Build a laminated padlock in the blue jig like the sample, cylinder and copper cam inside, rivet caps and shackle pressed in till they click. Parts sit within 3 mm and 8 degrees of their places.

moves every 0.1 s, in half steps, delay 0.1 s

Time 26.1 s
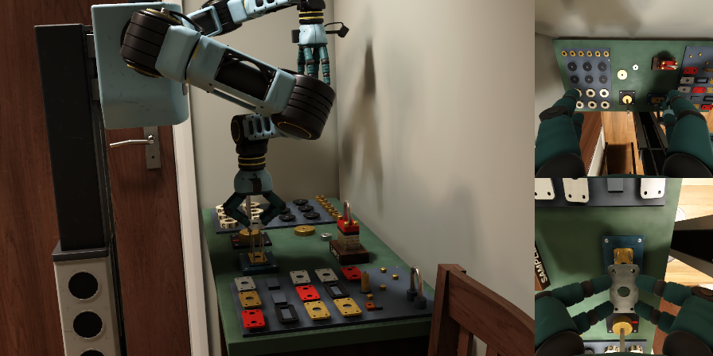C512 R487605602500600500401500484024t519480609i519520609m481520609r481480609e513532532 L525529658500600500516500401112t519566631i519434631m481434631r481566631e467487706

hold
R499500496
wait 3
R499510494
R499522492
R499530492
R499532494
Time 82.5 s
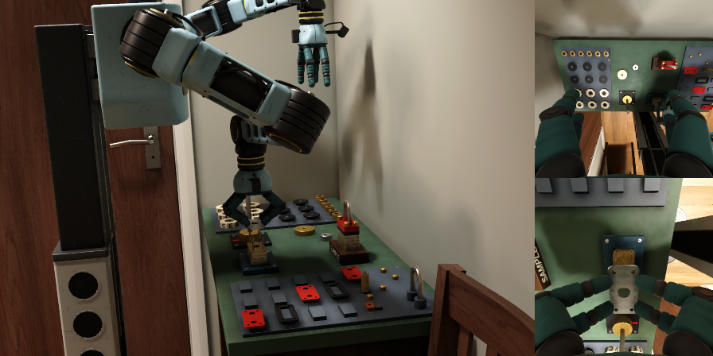C512 R487605602500600500401500484024t519480609i519520609m481520609r481480609e510538531 L525529658500600500516500401112t519566631i519434631m481434631r481566631e467487706

hold
R499512494
R499522490500498500500
R499530490
R499532492
R499538494
R499542496
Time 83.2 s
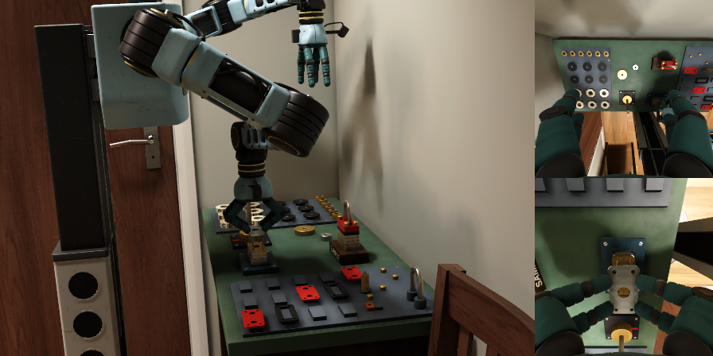C512 R487610601500600500401500483024t519480609i519520609m481520609r481480609e509540530 L525529658500600500516500401112t519566631i519434631m481434631r481566631e467487706

R498540498
R498532498
R498520498
hold
hold
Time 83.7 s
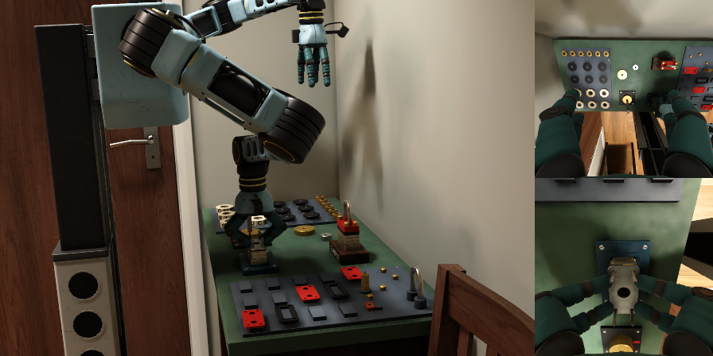C512 R487617601500600500401500483024t519480609i519520609m481520609r481480609e508542530 L525529658500600500516500401112t519566631i519434631m481434631r481566631e467487706

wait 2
R500500498t500503499i500495498m500495498r500504498
Rt500501500i500501500m500501500r500501500
Rt500498500i500502500m500502500r500498500
R498498498t500496500i500504500m500504500r500496500
R498484498
R499466496
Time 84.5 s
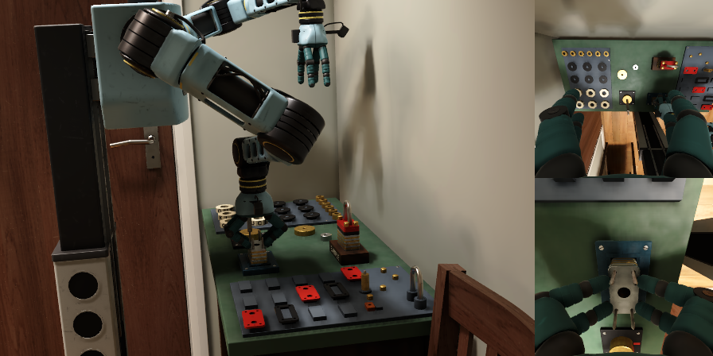C512 R487618601500600500401500483028t519478609i519522609m481522609r481478609e508542530 L525529658500600500516500401112t519566631i519434631m481434631r481566631e467487706

R507436491
R516414482m500501500
R543420460
R570444438
R594478421
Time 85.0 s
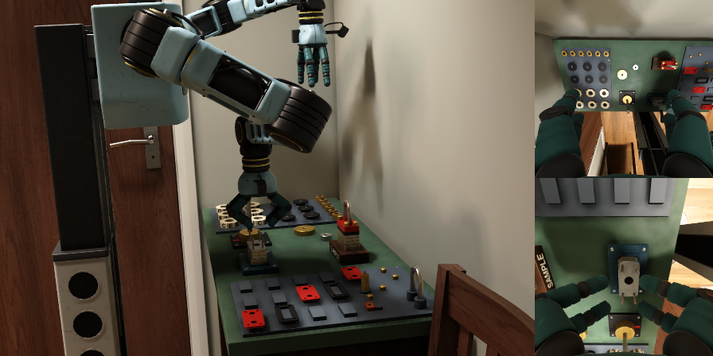C512 R493603596500600500401500483032t519476609i519524609m481524609r481476609e511535523 L525529658500600500516500401112t519566631i519434631m481434631r481566631e467487706

R603502412
R607516409
R607522407
R607524407
R607524407
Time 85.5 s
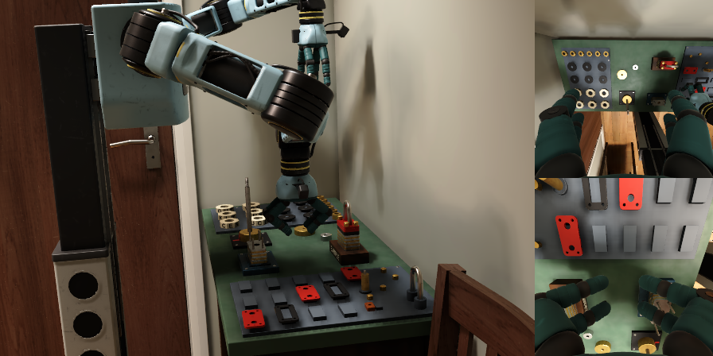C512 R514606578500600500401500483032t519476609i519524609m481524609r481476609e509528505 L525529658500600500516500401112t519566631i519434631m481434631r481566631e467487706

R607522407500502498500
R605522409
R596524419
R582524431
R558522450
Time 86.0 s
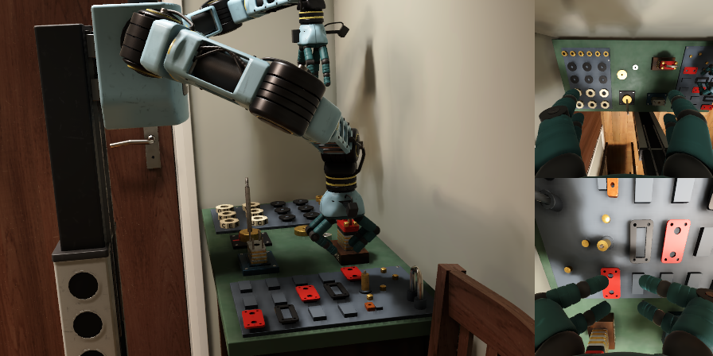C512 R535611560500600500401500484032t519476609i519524609m481524609r481476609e506525496 L525529658500600500516500401112t519566631i519434631m481434631r481566631e467487706

R534520469e502498502
R516514484
R507508493
R501504496
hold
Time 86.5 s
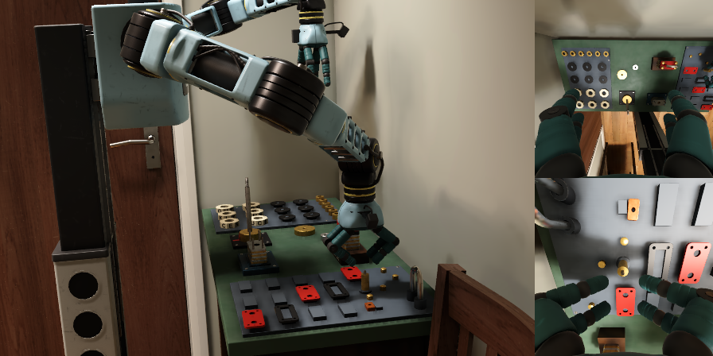C512 R540614556500600500401500484032t519476609i519524609m481524609r481476609e506524496 L525529658500600500516500401112t519566631i519434631m481434631r481566631e467487706

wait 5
R498498502
hold
hold
hold
R498502500t500505500i500495500m500495500r500505500
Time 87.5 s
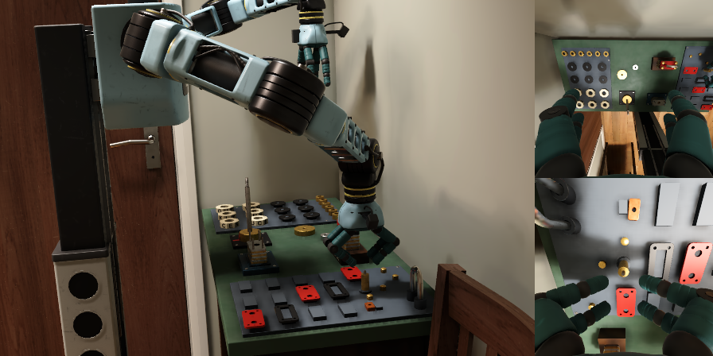C512 R540614556500600500401500484032t519476609i519524609m481524609r481476609e506525496 L525529658500600500516500401112t519566631i519434631m481434631r481566631e467487706

R496506501
R496512503t500505500i500495500m500495500r500505500
R498518502t500505500i500495500m500495500r500505500
R498520502t500504500i500495500m500495500r500505500
R498518502t500501499i500498499m500498499r500502499
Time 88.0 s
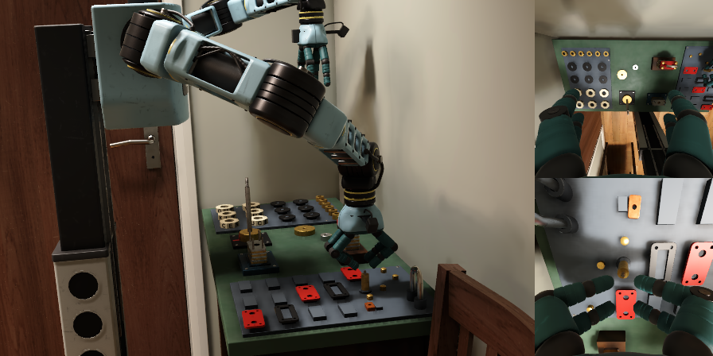C512 R540617556500600500401500484018t519483609i519517609m481518609r481483609e506526497 L525529658500600500516500401112t519566631i519434631m481434631r481566631e467487706

R498514500t500501500i500498500m500498500r500502500
R498510500t500502499i500497498m500497498r500503498
Rt500500501i500500501m500500501r500500501
Rt500502499i500497499m500497499r500503499
Rt500500501i500500501m500500501r500500501
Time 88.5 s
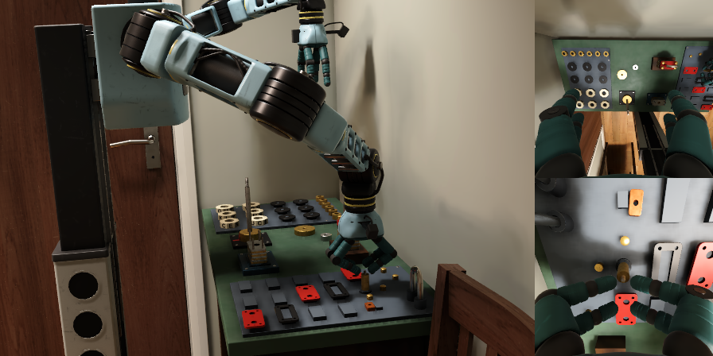C512 R540619556500600500401500484014t519485609i519515608m481515608r481485608e506527498 L525529658500600500516500401112t519566631i519434631m481434631r481566631e467487706

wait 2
Rt500505500i500495500m500496500r500504500
Ri500495500m500495500r500505500
Rt500505500
Rt500505500i500495500m500495500r500505500
Rt500499500i500500501m500495500r500505500
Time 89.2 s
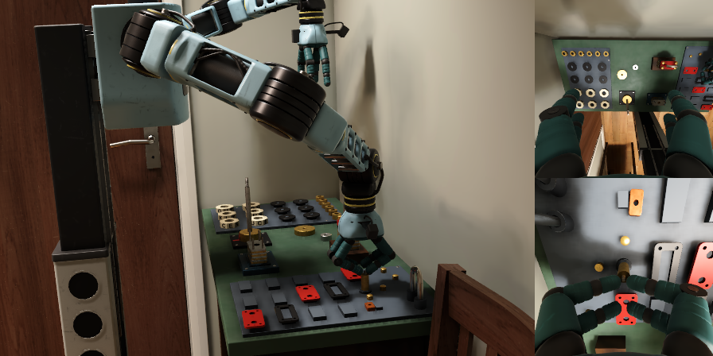C512 R540619556500600500401500484005t519490610i519511609m481510609r481490609e506527498 L525529658500600500516500401112t519566631i519434631m481434631r481566631e467487706

Rm500495500r500505500
Rt500501499i500499499m500499500r500501500
Rt500504498i500496497m500499498r500501498
Rt500505498i500495497m500498497r500502497
R496492501i500494497m500497497r500503497
R493482505t500505497i500493495m500496497r500504497
